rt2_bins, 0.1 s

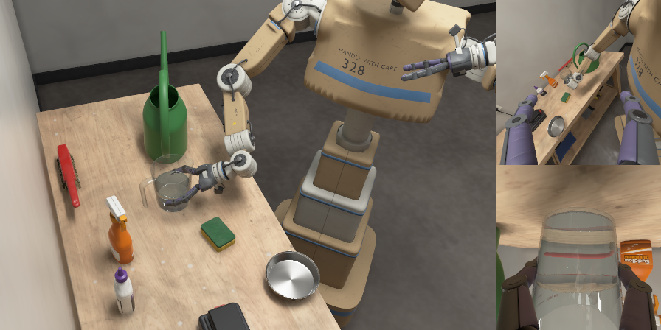R 542 -454 952, 40 -80 -44, 89 45 0, 100, tips 0 -61 148, 0 56 148. L 260 82 1382, 18 -87 -46, -93 0 -37, 126, tips 0 75 146, 0 -74 147. Camera 1405 28 2075, -67 -20 -71, -37 93 9

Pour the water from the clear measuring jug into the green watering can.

0 128 129 128 128 128 143 83 128 128 128 128 128 128 128 128 128 128 128 128 0 128 128 128 128 128 128
